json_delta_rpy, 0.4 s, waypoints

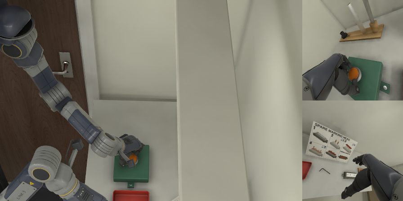R 566 -174 402, 0 0 -100, 100 0 0, 96, tips 15 -12 123, 21 106 124, 4 106 125, -13 107 122, -28 104 102. L 483 218 44, 0 1 -100, -33 -94 -1, 23, tips 16 -18 106, 17 -68 108, 6 -44 74, -10 -40 66, -21 -39 59. Base. Camera 918 -650 1664, -24 56 -79, 91 42 2

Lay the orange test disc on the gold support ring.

{"right": {"position": {"x": -0.2, "y": -0.6, "z": 0.0}, "rotation": {"roll": 0.0, "pitch": -0.1, "yaw": 0.0}}, "left": {"position": {"x": -0.3, "y": -0.9, "z": -0.1}, "grip": 0.07, "thumb": {"thumb_x": 0.0, "thumb_y": -2.3, "thumb_z": -0.3}, "index": {"index_x": 0.0, "index_y": 3.0, "index_z": -0.8}, "middle": {"middle_x": 0.0, "middle_y": -0.1, "middle_z": -5.6}, "ring": {"ring_x": 0.0, "ring_y": 0.0, "ring_z": -4.4}, "little": {"little_x": 1.0, "little_y": -1.0, "little_z": -4.7}}, "base": {"forward": -0.2, "left": -0.2, "turn_left": 0.0}}
